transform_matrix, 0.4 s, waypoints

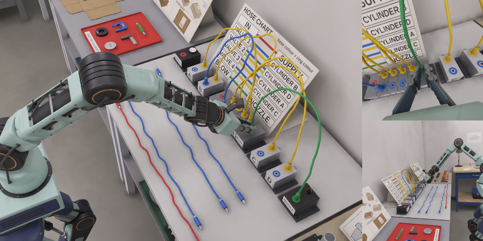R 732 -91 87, 74 1 -68, 1 -100 0, 12. Base. Camera 149 -757 1121, 29 58 -76, 90 -44 0
matrix: 0.676 0.013 0.736 0.732 0.012 -1.000 0.007 -0.091 0.736 0.004 -0.677 0.087; gripper: 0.012
base: 0.000 0.000 0.000

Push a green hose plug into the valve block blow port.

matrix: 0.680 0.014 0.733 0.730 0.011 -1.000 0.009 -0.091 0.733 0.002 -0.680 0.080; gripper: 0.000
